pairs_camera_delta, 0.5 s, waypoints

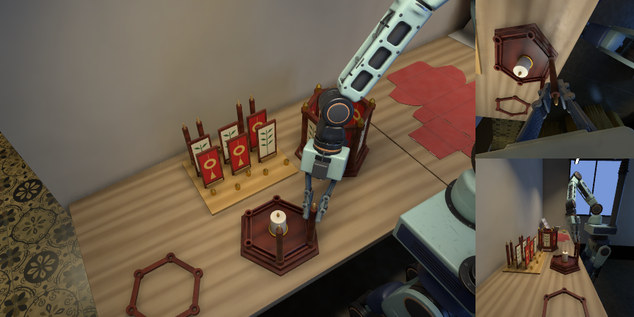R 189 133 906, -6 86 51, 91 25 -32, 18. Base. Camera 984, -10 -66 -75

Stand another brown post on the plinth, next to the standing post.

position x=+1 y=+8 z=+9 rotation rx=+0.1 ry=+0.0 rz=+0.0 grip=-9 | base forward=+0 left=+0 turn_left=+0.0
